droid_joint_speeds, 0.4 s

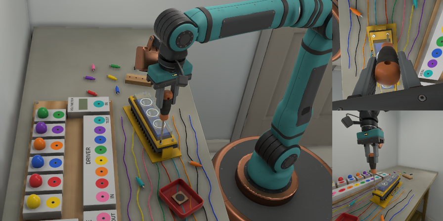R joints -21 -4 93 0 91 88, 578 204 226, 0 0 -100, 92 39 0, 32. Camera 772 1084 971, -17 -74 -65, -99 13 10

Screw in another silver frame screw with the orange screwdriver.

[0.00, 0.00, 0.00, -0.01, 0.00, 1.98, 0.79]
